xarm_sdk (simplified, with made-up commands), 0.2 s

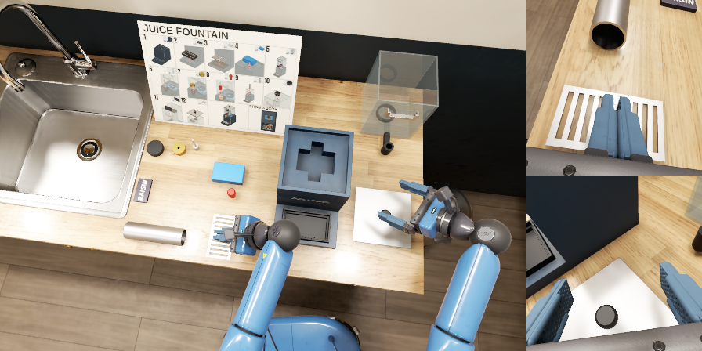R 550 -249 101, 53 62 -58, 76 -65 0, 94. L 498 207 25, 15 75 -64, 98 -19 0, 5. Base. Camera 339 75 992, 32 1 -95, -5 -100 -2
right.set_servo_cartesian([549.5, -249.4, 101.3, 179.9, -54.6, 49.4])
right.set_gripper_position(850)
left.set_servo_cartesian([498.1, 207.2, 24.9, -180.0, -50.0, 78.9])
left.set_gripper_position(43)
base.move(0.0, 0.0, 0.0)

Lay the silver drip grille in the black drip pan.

right.set_servo_cartesian([549.5, -249.3, 101.3, 179.9, -54.7, 49.4])
left.set_servo_cartesian([498.3, 207.2, 27.1, -180.0, -50.0, 78.9])
left.set_gripper_position(0)
